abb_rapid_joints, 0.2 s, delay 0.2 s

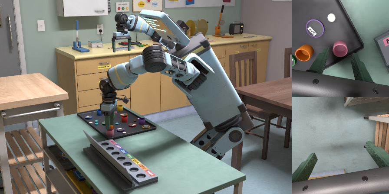R joints 156 49 -97 83 -70 111 -95, 524 -343 334, 1 0 -100, 76 65 1, 110. L joints -17 133 28 105 112 -57 27, 502 349 62, 1 1 -100, 19 98 1, 50. Torso joints 339. Base. Camera 223 1935 702, 6 -95 -29, -100 -6 0
T_ROB_R: MoveAbsJ [155.9,49.3,-97.4,82.6,-69.9,110.8,-94.6], vmax, fine, tool0;
T_ROB_R: g_MoveTo 110.0;
T_ROB_L: MoveAbsJ [-17.1,133.4,28.0,105.4,111.6,-56.9,26.7], vmax, fine, tool0;
T_ROB_L: g_MoveTo 50.0;
Set_torso [338.9];
Set_base [0.0,0.0,0.0];

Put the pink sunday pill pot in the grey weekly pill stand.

T_ROB_L: MoveAbsJ [-19.7,133.9,27.6,105.2,110.2,-54.5,27.6], vmax, fine, tool0;
